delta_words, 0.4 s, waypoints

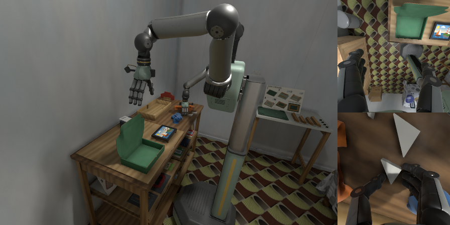R 206 777 1630, -1 100 5, 16 5 -99, 37, tips 0 -28 145, 23 28 147, 0 27 147, -23 26 147. L -100 276 739, 0 100 0, 40 0 91, 126, tips 0 76 145, 23 -74 147, 0 -74 147, -23 -74 147. Base. Camera 798, 3 43 90, 100 -6 0

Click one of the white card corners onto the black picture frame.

R right 1 up 2 near 1 tipaway 0 close 12t500506500i500495500m500494499r500495499 L right 1 near 1 tipaway 0 B500501500
